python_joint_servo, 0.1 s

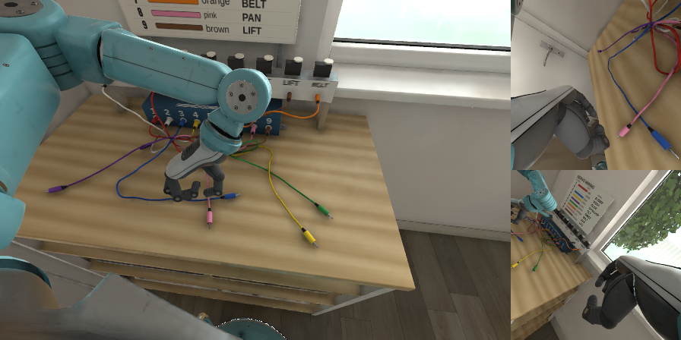R joints 82 96 -45 126 115 -56 -5, 432 -301 256, 16 23 -96, 76 60 27, 10, tips 17 29 106, 18 65 107, 6 44 74. L joints 110 39 -103 120 118 -108 -160, 334 209 82, -23 -15 -96, 54 -84 0, 10, tips 18 -30 106, 18 -65 108, 6 -44 74. Torso joints 202. Base. Camera 183 30 447, 56 23 -79, 38 -92 0
right.servo_j([1.426, 1.676, -0.788, 2.198, 2.015, -0.971, -0.093])
right.gripper.move(0.010)
right.move_thumb(0.017, 0.029, 0.106)
right.move_index(0.018, 0.065, 0.107)
right.move_middle(0.006, 0.044, 0.074)
left.servo_j([1.923, 0.673, -1.801, 2.103, 2.062, -1.893, -2.787])
left.gripper.move(0.010)
left.move_thumb(0.018, -0.030, 0.106)
left.move_index(0.018, -0.065, 0.108)
left.move_middle(0.006, -0.044, 0.074)
torso.move(0.202)
base.move(0.000, 0.000, 0.000)

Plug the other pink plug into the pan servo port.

right.servo_j([1.427, 1.675, -0.787, 2.201, 2.014, -0.970, -0.089])
right.gripper.move(0.011)
right.move_middle(0.006, 0.044, 0.073)
left.servo_j([1.923, 0.674, -1.802, 2.104, 2.062, -1.894, -2.788])
left.move_thumb(0.018, -0.030, 0.107)
base.move(0.001, -0.002, -0.004)
